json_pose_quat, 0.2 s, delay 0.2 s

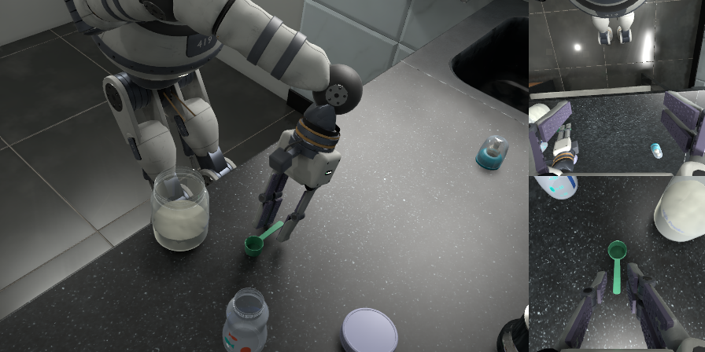R 538 -260 29, 0 -40 -92, -100 0 0, 30. L 279 4 291, 0 0 -100, 7 100 0, 120. Camera 848 -703 655, -44 56 -70, 73 68 9
{"right": {"position": [0.538, -0.260, 0.029], "rotation": [0.146, 0.691, -0.693, 0.144], "gripper": 0.030}, "left": {"position": [0.279, 0.004, 0.291], "rotation": [0.002, 0.035, 0.999, -0.002], "gripper": 0.120}}

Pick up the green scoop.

{"right": {"position": [0.538, -0.256, 0.030], "rotation": [0.260, 0.658, -0.659, 0.256]}}
